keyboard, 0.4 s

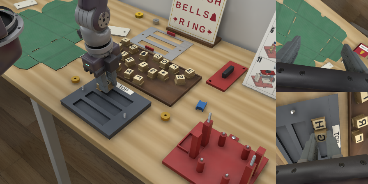R -90 551 660, 8 99 9, 66 -12 74, 23. L -503 344 932, 0 100 0, -95 0 30, 94. Base. Camera 1396, -1 66 75, 100 1 0

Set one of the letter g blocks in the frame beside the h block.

R> a1 f6 k1 x23
